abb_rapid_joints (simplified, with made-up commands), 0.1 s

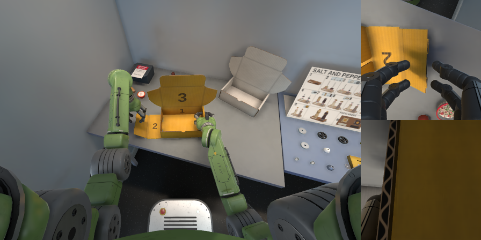R joints -14 -21 26 95 150 55 93, 573 -124 44, 82 1 -57, -1 100 -1, 5, tips 17 -13 145, 18 7 142, -18 7 143, -18 -13 144. L joints 4 -1 62 48 55 -141 -38, 536 228 84, -1 0 -100, -1 100 0, 35, tips 18 25 147, 18 -25 146, -18 -26 146, -18 25 146. Torso joints 702. Base. Head 0 57. Camera 97 0 736, 55 0 -84, 0 -100 0
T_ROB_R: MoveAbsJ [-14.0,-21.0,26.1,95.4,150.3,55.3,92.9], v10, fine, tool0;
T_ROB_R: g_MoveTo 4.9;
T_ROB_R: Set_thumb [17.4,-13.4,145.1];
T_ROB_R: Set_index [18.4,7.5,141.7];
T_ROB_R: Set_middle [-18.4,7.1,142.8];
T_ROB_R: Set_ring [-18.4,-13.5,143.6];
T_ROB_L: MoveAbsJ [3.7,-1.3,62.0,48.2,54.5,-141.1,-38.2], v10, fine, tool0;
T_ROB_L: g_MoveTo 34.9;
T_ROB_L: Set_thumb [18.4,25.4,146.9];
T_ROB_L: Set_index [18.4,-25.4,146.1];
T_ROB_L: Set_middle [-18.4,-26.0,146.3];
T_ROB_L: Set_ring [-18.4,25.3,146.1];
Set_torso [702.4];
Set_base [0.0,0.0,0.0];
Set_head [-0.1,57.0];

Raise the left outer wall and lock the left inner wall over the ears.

T_ROB_R: MoveAbsJ [-13.9,-20.4,24.4,93.9,151.3,51.9,94.8], v150, fine, tool0;
T_ROB_R: g_MoveTo 0.0;
T_ROB_R: Set_thumb [18.4,-2.0,140.4];
T_ROB_R: Set_index [18.4,3.8,140.4];
T_ROB_R: Set_middle [-18.4,-3.4,138.0];
T_ROB_R: Set_ring [-18.4,-2.5,139.8];
T_ROB_L: MoveAbsJ [3.7,-0.7,61.5,47.9,54.3,-140.8,-38.5], v30, fine, tool0;
T_ROB_L: g_MoveTo 35.1;
T_ROB_L: Set_thumb [18.4,24.9,146.4];
T_ROB_L: Set_index [18.4,-25.5,145.9];
T_ROB_L: Set_middle [-18.4,-25.5,146.4];
T_ROB_L: Set_ring [-18.4,25.4,146.1];
Set_torso [701.5];
Set_base [-0.2,0.0,0.0];
